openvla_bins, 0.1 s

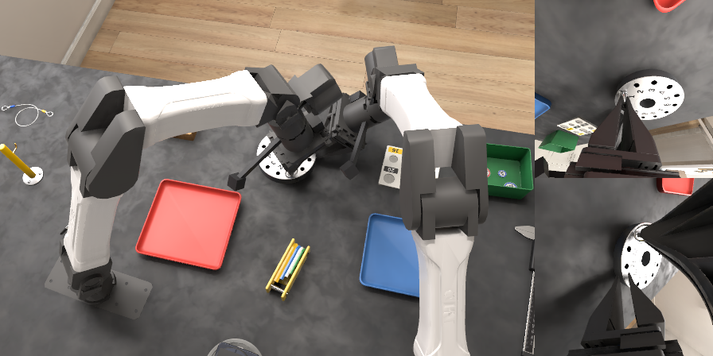R 101 -51 942, -61 26 75, -77 -41 -49, 15. L 43 -17 909, 30 33 89, -48 -76 44, 7. Camera 1637, -7 -47 -88

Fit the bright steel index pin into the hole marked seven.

128 128 128 128 128 128 49 128 127 126 128 128 128 0
